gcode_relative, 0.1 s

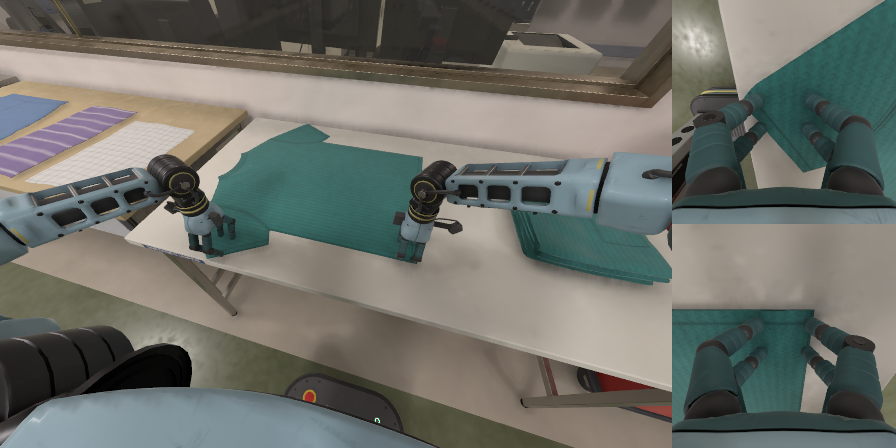R 492 -74 16, 1 0 -100, -100 0 -1, 39, tips 19 -28 131, 19 27 131, -19 27 131, -19 -27 131. L 381 413 16, 0 0 -100, 100 -1 0, 40, tips 19 28 131, 19 -28 131, -19 -28 131, -19 28 131. Base. Head 15 50. Camera 125 21 509, 62 17 -77, 26 -97 0

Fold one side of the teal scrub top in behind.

T1 G91 G1 X-0.1 Y0.7 Z0.5 A0.0 B0.0 C0.0 S34.7
T1 M100 (thumb) 0.0 3.1 -1.2
T1 M100 (index) 0.0 -5.3 -1.1
T1 M100 (middle) 0.0 -5.3 -1.1
T1 M100 (ring) 0.0 4.6 -0.9
T2 G91 G1 X0.1 Y-0.1 Z0.3 A0.0 B0.0 C0.0 S35.3
T2 M100 (thumb) 0.0 -3.1 -1.1
T2 M100 (index) 0.0 5.3 -1.4
T2 M100 (middle) 0.0 5.4 -1.7
T2 M100 (ring) 0.0 -4.8 -1.3
